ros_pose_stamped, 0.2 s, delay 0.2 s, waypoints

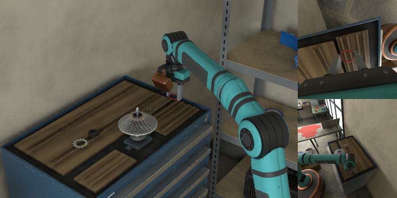R 567 -587 68, 0 0 -100, -92 40 0, 40. Camera 216 1048 1073, 23 -82 -52, -96 -26 -1
pose: {position: {x: 0.5670, y: -0.5866, z: 0.0680}, orientation: {x: -0.549, y: 0.836, z: 0.001, w: 0.001}}
gripper: {position: 0.0404}

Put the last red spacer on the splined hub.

pose: {position: {x: 0.5955, y: -0.4970, z: 0.1418}, orientation: {x: -0.549, y: 0.836, z: 0.001, w: 0.003}}
gripper: {position: 0.0305}
